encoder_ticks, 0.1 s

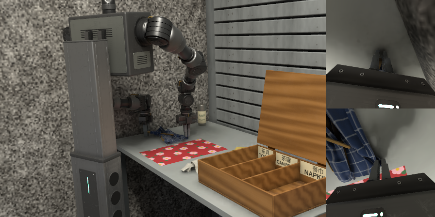R joints 65 0 -119 51 -50 -4 92, 536 -78 28, 4 4 -100, 82 -58 1, 7. L joints 11 -5 -18 76 38 -88 88, 466 167 18, 0 0 -100, 95 31 0, 9. Torso joints 943. Base. Camera -1256 -1229 639, 79 58 -21, 58 -81 -6
2789,2046,695,2627,1482,2007,3090,7,2178,1989,1846,2916,2480,1046,3055,9,943,0,0,2048

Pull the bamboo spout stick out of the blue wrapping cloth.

2789,2046,695,2627,1482,2007,3090,7,2170,1993,1845,2926,2490,1043,3061,0,943,0,0,2048
